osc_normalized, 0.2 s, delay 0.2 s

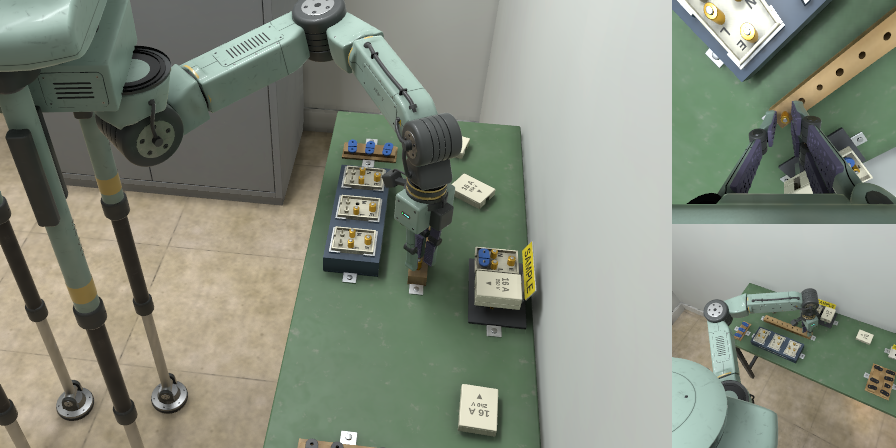R 682 -149 53, 0 0 -100, 77 64 0, 19. Base. Camera 502 -1036 993, 3 72 -70, 100 -4 1

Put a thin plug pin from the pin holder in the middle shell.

[0.000, 0.000, 0.000, 0.000, 0.000, 0.000, 0.87, 0.000, 0.000, 0.000]
